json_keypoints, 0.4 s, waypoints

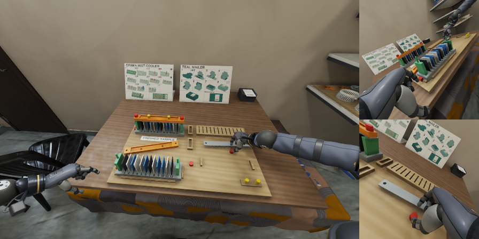R 510 -378 855, 4 19 -98, 98 -21 0, 18, tips 15 23 123, 16 69 124, 6 43 73, -10 40 65, -21 39 59. L 436 315 882, 2 -43 -90, -69 65 -32, 47, tips 15 -4 124, 15 -88 126, 6 -43 74, -10 -40 66, -22 -39 59. Base. Head -10 41. Camera 133 -15 1437, 74 -13 -66, -18 -98 0
{"right": {"points": [505.3, -400.6, 973.1, 491.4, -373.8, 855.4, 528.8, -381.7, 855.4], "thumb": [15.3, 23.2, 123.4], "index": [15.6, 69.5, 124.4], "middle": [6.3, 43.5, 72.8], "ring": [-9.7, 40.0, 64.9], "little": [-21.1, 38.8, 58.8]}, "left": {"points": [433.0, 366.7, 990.5, 412.7, 337.0, 871.3, 458.5, 293.7, 892.9], "thumb": [14.6, -4.4, 124.4], "index": [14.5, -88.4, 125.5], "middle": [6.2, -43.4, 74.0], "ring": [-9.9, -40.2, 65.9], "little": [-21.6, -39.2, 59.4]}, "base": [0.0, 0.0, 0.000], "head": [-0.178, 0.721]}

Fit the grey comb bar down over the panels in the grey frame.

{"right": {"points": [545.4, -409.1, 966.0, 527.8, -381.4, 848.3, 572.6, -390.9, 848.3], "thumb": [15.4, 18.4, 124.5], "index": [14.9, 75.7, 125.5], "middle": [6.2, 43.5, 74.0], "ring": [-9.7, 40.0, 66.0], "little": [-21.1, 39.2, 59.5]}, "left": {"points": [433.1, 366.7, 990.4, 412.7, 336.9, 871.2, 458.5, 293.6, 892.8], "thumb": [14.5, -4.5, 124.4], "index": [14.6, -89.2, 125.5], "middle": [6.2, -43.8, 73.5], "ring": [-9.9, -40.2, 65.5], "little": [-21.4, -39.2, 59.4]}}
